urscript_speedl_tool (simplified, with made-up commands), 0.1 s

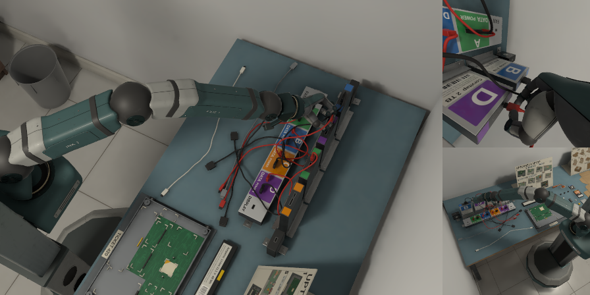R 227 1262 696, 72 55 -41, 43 10 90, 3, tips 18 33 106, 18 58 108, 6 45 64. Base. Camera 1431, -7 89 45, 100 7 0

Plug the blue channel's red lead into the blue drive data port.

speedl(in_tool([0.000, 0.000, 0.000, 0.00, 0.00, 0.00]), a=5)
rq_move(254)
set_thumb([0.000, 0.000, 0.000])
set_index([0.000, 0.000, 0.000])
set_middle([0.000, 0.000, 0.000])
set_base([0.000, 0.000, 0.00])
